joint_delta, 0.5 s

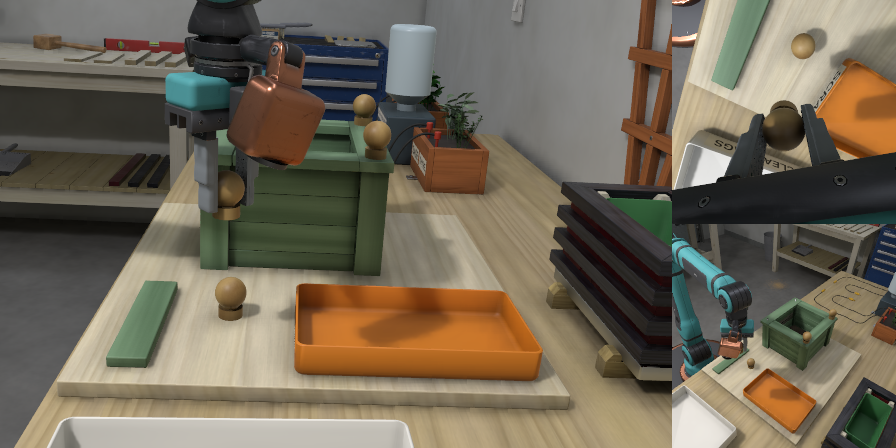R joints 13 -12 104 0 88 40, 516 -102 181, 0 0 -100, 79 61 0, 33. Camera 542 -795 396, 12 94 -33, 99 -10 6

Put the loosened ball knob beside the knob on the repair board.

R514511622499368510467
